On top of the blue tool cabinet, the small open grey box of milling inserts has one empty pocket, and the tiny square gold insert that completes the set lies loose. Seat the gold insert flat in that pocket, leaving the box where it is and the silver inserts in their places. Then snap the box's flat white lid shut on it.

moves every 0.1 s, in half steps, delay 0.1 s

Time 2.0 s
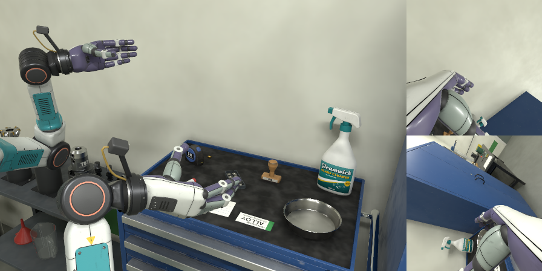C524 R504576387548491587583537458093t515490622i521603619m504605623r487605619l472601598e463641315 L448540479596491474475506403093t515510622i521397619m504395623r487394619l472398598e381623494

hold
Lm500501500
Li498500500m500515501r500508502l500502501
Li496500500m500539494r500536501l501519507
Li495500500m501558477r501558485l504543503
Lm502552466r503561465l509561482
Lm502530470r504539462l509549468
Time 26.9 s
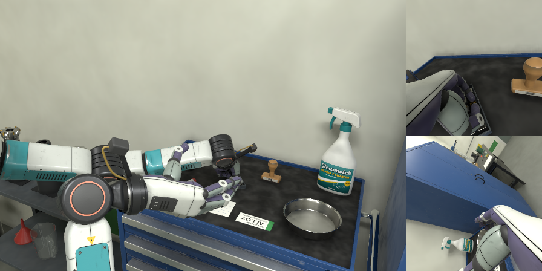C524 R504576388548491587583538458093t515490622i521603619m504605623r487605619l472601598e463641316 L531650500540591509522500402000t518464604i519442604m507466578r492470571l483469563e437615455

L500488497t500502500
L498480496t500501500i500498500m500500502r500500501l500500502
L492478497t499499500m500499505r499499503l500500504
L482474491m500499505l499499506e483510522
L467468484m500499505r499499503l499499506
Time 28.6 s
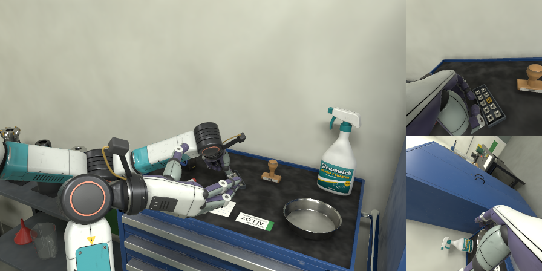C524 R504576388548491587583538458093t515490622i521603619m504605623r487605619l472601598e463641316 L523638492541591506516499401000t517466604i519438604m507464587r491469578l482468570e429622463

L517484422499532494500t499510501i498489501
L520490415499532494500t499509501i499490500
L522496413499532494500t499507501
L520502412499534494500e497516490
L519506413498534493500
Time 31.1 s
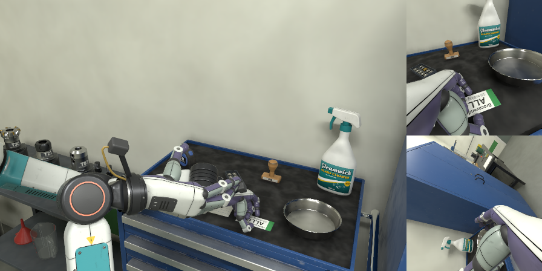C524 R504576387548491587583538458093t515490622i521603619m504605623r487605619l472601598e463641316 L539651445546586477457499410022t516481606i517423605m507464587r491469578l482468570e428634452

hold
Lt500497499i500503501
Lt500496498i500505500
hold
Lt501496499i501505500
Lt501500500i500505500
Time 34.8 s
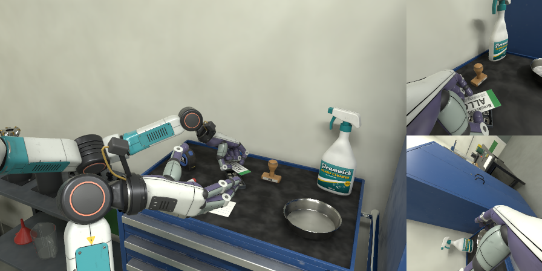C524 R504576388548491587583537458093t515490622i521603619m504605623r487605619l472601598e463641316 L528637499528585456417499445014t517477604i517428605m507467578r492471571l483469563e420615477

L494516531502508501500m500500498r500500497l500500499
L496510515502506501500i501505499m500500497
L498502506r500500497l501500499
Li501504499r500500497
L499500502t500497499m500500501r500500499
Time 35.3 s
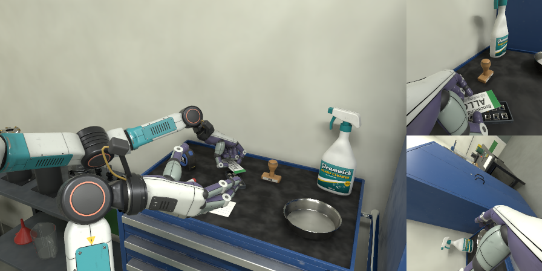C524 R504576387548491587583538458093t515490622i521603619m504605623r487605619l472601598e463641316 L527640505525585454413500451014t516477605i517428606m507467575r492471569l483469561e422611477

Li500503499m500500502l500499502
Lr499500501
L498498499
R498504499e494516518 L498496499
R498510499e483536542
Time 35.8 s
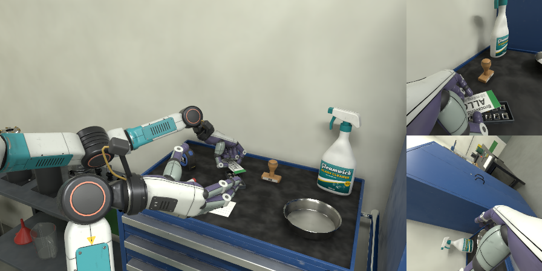C524 R505576387548491587583538458093t515490622i521603619m504605623r487605619l472601598e463642317 L527640505525585455413500451014t516477605i517428606m507467577r492471570l482469562e422612477

R499516502e477546556 Le498512506
R500520500e479550557 L500496500e499516507
R501530498e480552555 L504498498e502522507
R501532498e481552554 Le502524507
R500534500e481552554 Le501526508
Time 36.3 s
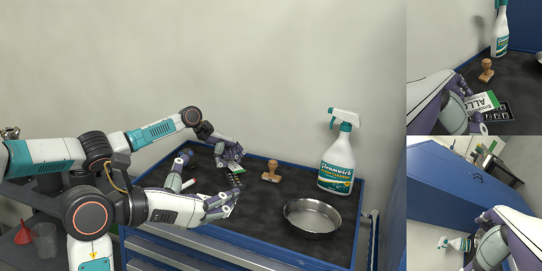C524 R505583387548491587583538458093t515490622i521603619m504605623r487605619l472601598e457657332 L527641505525585455413500451014t516477605i517428606m507467577r492471570l482469562e422617479

R498536499e481552554 L498496499e503528510
R498538499e481550554 Le503530510
R500538500e481548554 Le503528510
R499536502e482544552 L499496502e503526510
R499532502e484538551 L499498502e504524508
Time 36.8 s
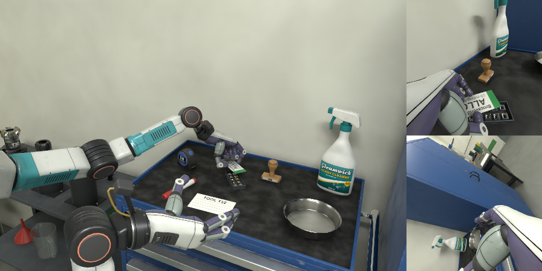C524 R505593387548491587583538458093t515490622i521603619m504605623r487605619l472601598e452668344 L527640505526585455413500450014t516477605i517428606m507467577r492471570l482469562e423623481

R497528500e483532548 Le502522507
R498524499e480526545 Le504518505
R498518499e480518543 L498500499e502514504
R497512500e478510541 Le500510503
Re479502540
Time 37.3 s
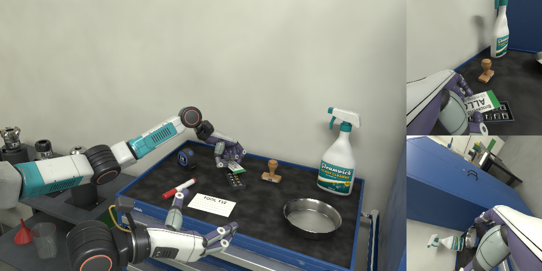C524 R504600387548491587583537458093t515490622i521603619m504605623r487605619l472602598e446677360 L527640505526585455413500450014t516477605i517428606m507467577r492471570l482469562e424629483

hold
hold
Re495500504
hold
hold
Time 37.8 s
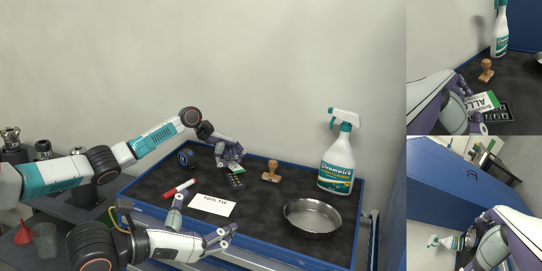C524 R504600388548491587583537458093t515490622i521603619m504605623r487605619l472601598e444677363 L527640505526585455413500451014t516477605i517428606m507467577r492471570l482469562e424629483

L501502496500504500500
L500502490498508499500
L502504484498514499500
L506510479498520499500
R502500501 L507514478497522498500
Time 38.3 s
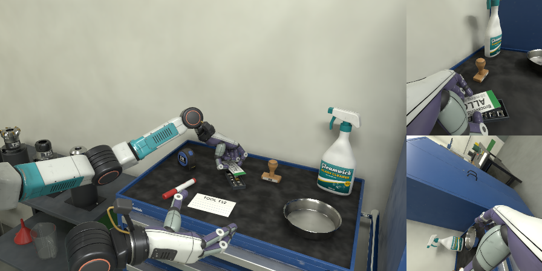C524 R504601387548491587583537458093t515490622i521603619m504605623r487605619l472601598e444677363 L528642502521585451408500460014t516477605i517428606m507467577r492471570l482469562e426628481

L506514479497522498500
L503514487498518499500
L502514491497514500500
L501512496497508500500
L501510496500504500500
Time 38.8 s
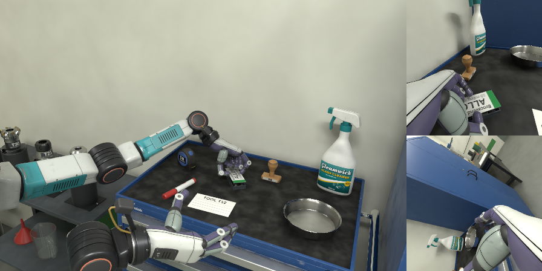C524 R504601387548491587583537458093t515490622i521603619m504605623r487605619l472601598e444677363 L529646498514583446403500475014t516477605i517428606m507467577r492471570l482469562e430624478

L500510497
L500506500
L500504500
hold
hold
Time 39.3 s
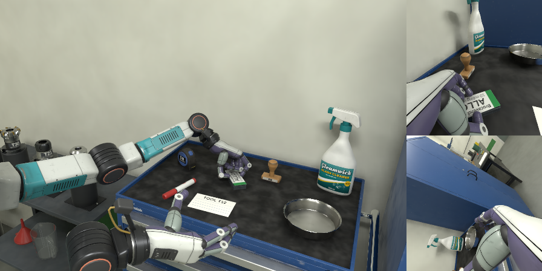C524 R504601387548491587583537458093t515490622i521603619m504605623r487605619l472601598e444677363 L529648498514583446403500476014t516477604i517428605m507467577r492471570l482469562e430625478

Lt500498499i500502499m500500501
Lt500499500i500501500m500500501
Lt500501500i500499500m500500499
Lm500500499
Lt500502500i500498500
Lt500502501
Li500497500
Li499498500
L498498499i499498500
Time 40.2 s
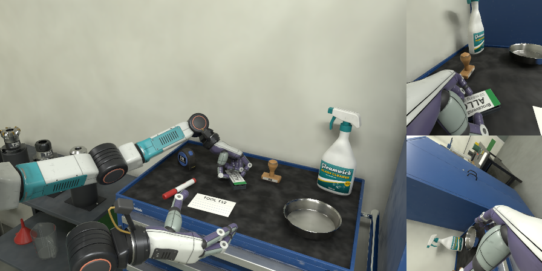C524 R504601387548491587583537458093t515490622i521603619m504605623r487605619l472601598e444677363 L529648498514583446403500475018t516479605i517425605m507467577r492471570l482469562e430625478

L498490499
L499486502
Li500501500m500500502r500500501l500500501
Lm500498506r500499503l500500504
Lm500498507r500500504l500499506
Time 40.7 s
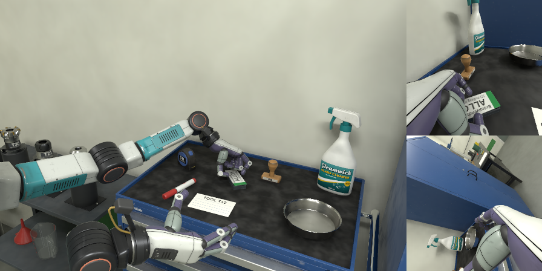C524 R504601387548491587583537458093t515490622i521603619m504605623r487605619l472601598e444677363 L529646498513583446403500475019t516480606i517425605m507467579r492470571l482469563e431624478

Lm499498507r500500504
Lt500501500i500498500m499498504r500499503l500499504
Lm500499503r500499503l500499504
L498498499l500499502
L500500497l500500502
L498504499
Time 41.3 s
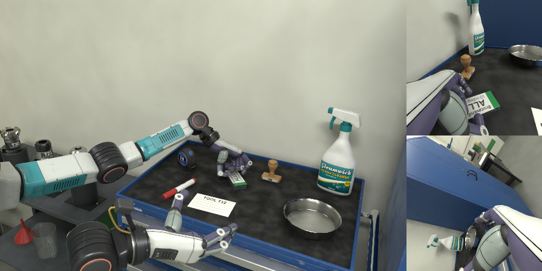C524 R504601387548491587583537458093t515490622i521603619m504605623r487605619l472601598e444677363 L529646498513583446403500475022t516480606i517423605m507464586r492469578l481468570e430624478

L498508499
L498508499
hold
L498500499
R501500498 Lr500499500
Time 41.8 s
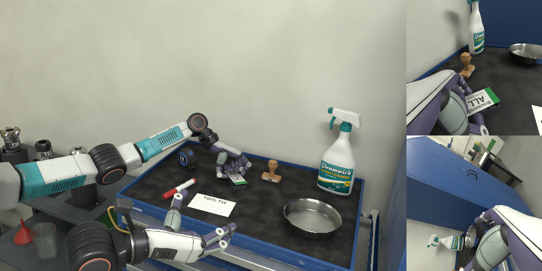C524 R504601388548491587583537458093t515490622i521603619m504605623r487605619l472601598e444677363 L528648498514583446403500475022t516480606i517423605m507464587r492469578l481468571e430626478

L501500498
hold
Lr499500500
Lt500498499i500502500
Lt501496498i501505500
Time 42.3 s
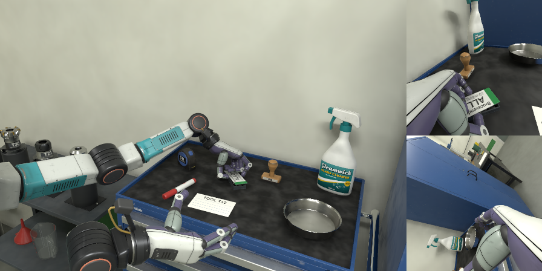C524 R504601387548491587583537458093t515490622i521603619m504605623r487605619l472601598e444677363 L529648498513583446403500476022t516480606i517423605m507464587r491468578l481468571e430625478

hold
L497498500t501495499i501505500
Lt500499500i500501500
Lt500497499i500503499m500500498r501501498l501500498
Lm500502496r501501496l502501496
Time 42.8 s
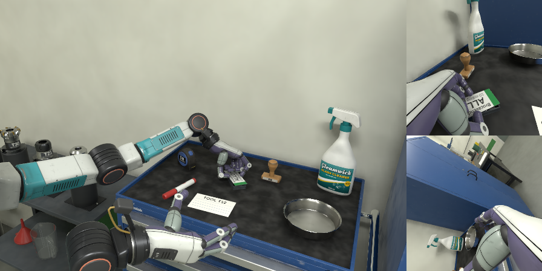C524 R504601387548491587583537458093t515490622i521603619m504605623r487605619l472601598e444677363 L528648498513583446403500475016t517477604i517427605m507464586r491469578l481468570e430626478

L500498500m500502496
Lm500502496r500501496l502500496
L498498499m500501496r500501496
Lr500501496l501500498
hold
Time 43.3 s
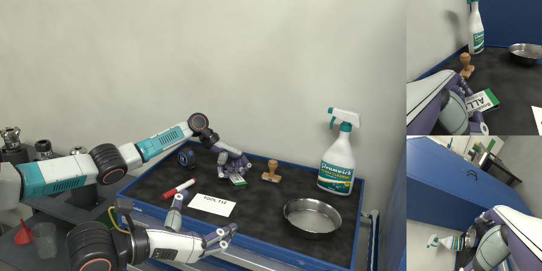C524 R504601387548491587583537458093t515490622i521603619m504605623r487605619l472601598e444677363 L528648498513583446403500475015t517477604i517427605m507467580r492470572l483469564e430626478

L500498500
hold
hold
L498498499504504501500
L498496499509508502500
L500496500512510501500
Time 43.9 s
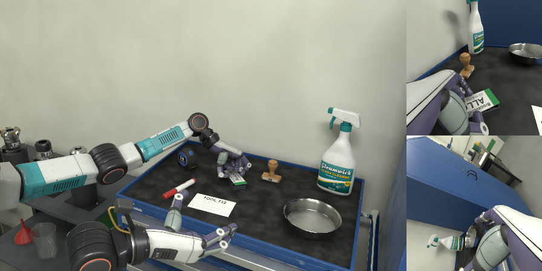C524 R504601388548491587583537458093t515490622i521603619m504605623r487605619l472601598e444677363 L528647498512584448403500478015t517477604i517427605m507467579r492470572l483469564e431624478

L500498500513512503500
L500498500513512503500
L498496499510510500500
L498498499
L499500502502500501500
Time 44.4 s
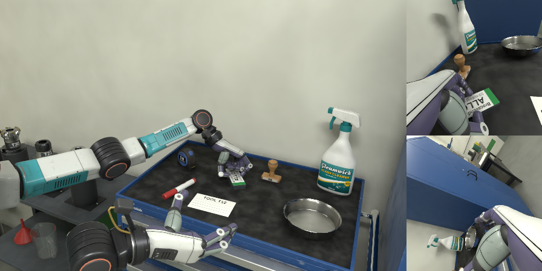C524 R504601387548491587583537458093t515490622i521603619m504605623r487605619l472601598e444677363 L528647498506590456401500487014t517477604i517427605m507467579r492470572l483469564e433619476

hold
hold
L498500499498500499500
L498500499496500499500
L500500500494500501500
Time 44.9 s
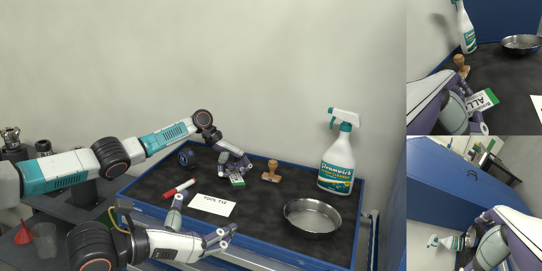C524 R504601387548491587583537458093t515490622i521603619m504605623r487605619l472601598e444677363 L528648498506589455401500487014t517477604i517427605m507467579r492470572l483469564e433619476

L501498498496500499500
hold
L498498499498500499500
L498498499
hold
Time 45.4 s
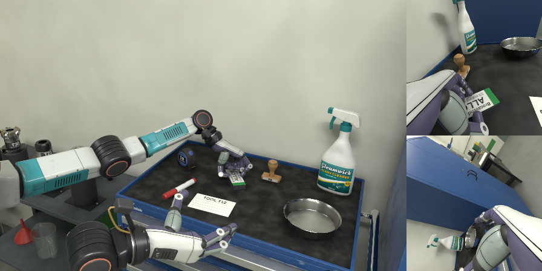C524 R504601388548491587583537458093t515490622i521603619m504605623r487605619l472601598e444677363 L528647498506588453401500487014t517477604i517427605m507467579r492470572l483469564e434618475

Lt499498499i500502499m500500499r500500498
R498498499 L498498499t500499500i500501500r500500499
Lt500501500i500499500m500500501r500500501
Lm500500501r500500501
Lt500502500i500499500r499500500
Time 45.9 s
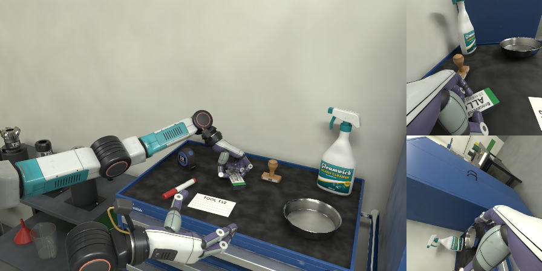C524 R504601387548491587583538458093t515490622i521603619m504605623r487605619l472601598e444677363 L528648498506588453401500487015t517477604i517427605m507467579r492470572l483469564e434618475

Lt500503501i500498500m500499503r500499502l500500502
Lm500498505r500499503
L499498502m500498505r500499503l500500504
Lm500498504r499499503
L500490500l499498504
